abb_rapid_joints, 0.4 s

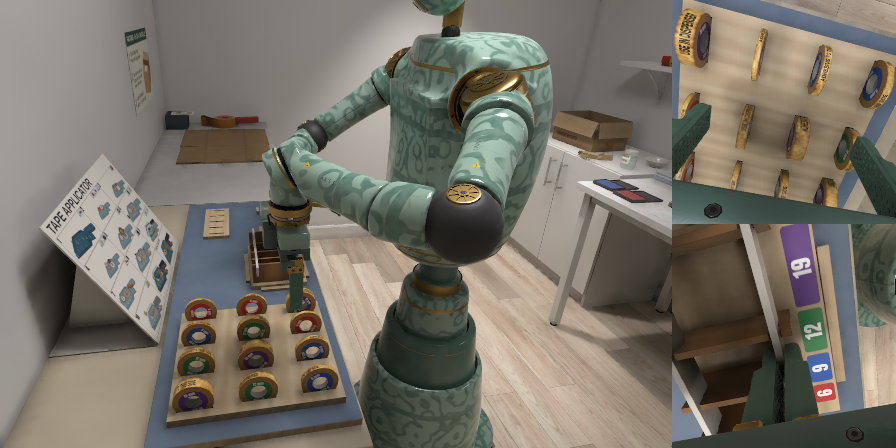R joints 56 18 -78 99 92 -115 20, 390 -38 68, 0 0 -100, -100 -5 0, 4. L joints 65 60 -70 118 110 -112 96, 399 276 170, 0 0 -100, -6 100 0, 110. Torso joints 382. Base. Camera 448 948 602, -16 -89 -43, -99 17 4
T_ROB_R: MoveAbsJ [56.1,18.0,-77.6,98.5,91.7,-115.3,20.4], vmax, fine, tool0;
T_ROB_R: g_MoveTo 3.9;
T_ROB_L: MoveAbsJ [64.9,59.7,-69.7,118.3,110.3,-111.6,95.6], vmax, fine, tool0;
T_ROB_L: g_MoveTo 110.0;
Set_torso [381.5];
Set_base [0.0,0.0,0.0];

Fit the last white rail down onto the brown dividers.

T_ROB_R: MoveAbsJ [55.2,17.9,-77.5,97.6,90.4,-114.1,19.1], vmax, fine, tool0;
T_ROB_R: g_MoveTo 0.0;
T_ROB_L: MoveAbsJ [64.9,59.6,-69.7,118.2,110.3,-111.6,95.5], vmax, fine, tool0;
Set_base [0.1,0.1,0.0];
